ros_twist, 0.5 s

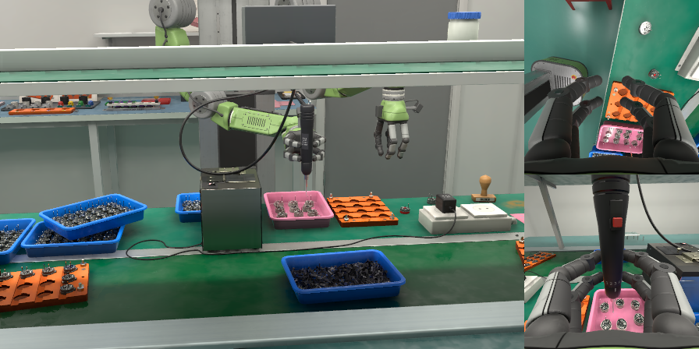R 554 159 178, 100 0 -2, 0 -100 1, 23, tips 18 -18 146, 18 21 146, -18 20 146, -18 -18 146. L 434 415 138, 0 0 -100, 98 18 0, 27, tips 18 22 147, 18 -21 147, -18 -21 147, -18 21 147. Base. Camera 1971 -67 525, -96 7 -27, 8 100 -1

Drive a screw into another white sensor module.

right_twist: {linear: {x: -0.005, y: 0.018, z: -0.075}, angular: {x: 0.00, y: 0.00, z: 0.00}}
right_gripper: {position: 0.009}
right_thumb: {thumb_x: 0.000, thumb_y: 0.000, thumb_z: 0.000}
right_index: {index_x: 0.000, index_y: 0.000, index_z: 0.000}
right_middle: {middle_x: 0.000, middle_y: 0.000, middle_z: 0.000}
right_ring: {ring_x: 0.000, ring_y: 0.000, ring_z: 0.000}
left_twist: {linear: {x: 0.000, y: 0.000, z: 0.000}, angular: {x: 0.00, y: 0.00, z: 0.00}}
left_gripper: {position: 0.027}
left_thumb: {thumb_x: 0.000, thumb_y: 0.000, thumb_z: 0.000}
left_index: {index_x: 0.000, index_y: 0.000, index_z: 0.000}
left_middle: {middle_x: 0.000, middle_y: 0.000, middle_z: 0.000}
left_ring: {ring_x: 0.000, ring_y: 0.000, ring_z: 0.000}
cmd_vel: {linear: {x: 0.000, y: 0.000}, angular: {z: 0.000}}
